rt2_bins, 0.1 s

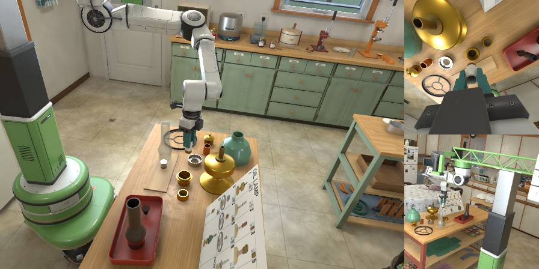R 738 -253 223, 0 0 -100, -40 -92 0, 26. Base. Camera 783 -1097 840, 0 83 -56, 99 6 9

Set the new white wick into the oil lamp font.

0 145 131 134 128 128 128 201 128 128 128
